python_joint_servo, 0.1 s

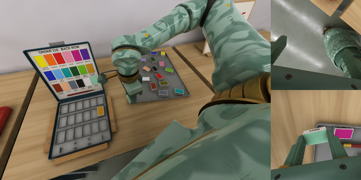R joints 117 49 -110 136 -116 94 -21, 364 -185 66, -1 -2 -100, 98 -22 -1, 43. L joints 29 132 -17 131 148 -82 44, 324 403 193, 0 0 -100, 0 -100 0, 110. Torso joints 248. Base. Head -39 53. Camera 163 -47 434, 47 -38 -80, -63 -78 0
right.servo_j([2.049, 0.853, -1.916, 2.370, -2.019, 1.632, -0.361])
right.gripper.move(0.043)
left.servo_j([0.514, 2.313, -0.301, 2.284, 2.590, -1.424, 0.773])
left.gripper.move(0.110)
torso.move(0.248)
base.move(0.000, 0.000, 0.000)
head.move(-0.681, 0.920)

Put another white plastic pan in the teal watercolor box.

right.servo_j([1.987, 0.660, -1.836, 2.317, -2.018, 1.635, -0.134])
right.gripper.move(0.030)
left.servo_j([0.516, 2.312, -0.303, 2.284, 2.591, -1.424, 0.771])
head.move(-0.678, 0.920)
